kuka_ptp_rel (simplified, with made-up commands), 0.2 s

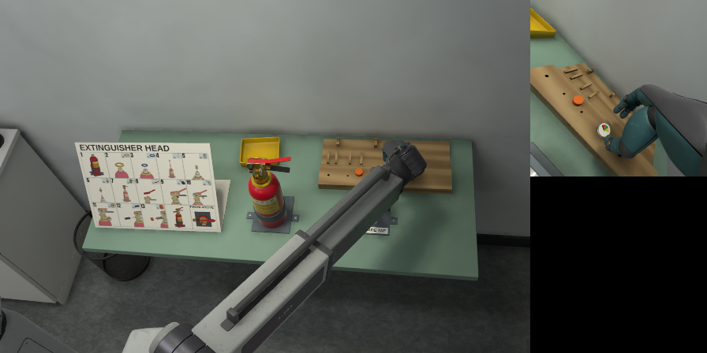R joints 23 75 273 -143 52 119, 821 -225 98, 3 5 -100, 93 36 5, 42, tips 15 19 122, 24 76 123, 6 76 123, -9 31 78, -19 32 70. Torso joints 707. Base. Camera -134 -367 1557, 48 28 -83, 29 -94 -15

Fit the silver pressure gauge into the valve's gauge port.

PTP_REL {A1 -0.55, A2 -0.65, A3 6.3, A4 -2.91, A5 -0.73, A6 1.98}
GRIP(42.2)
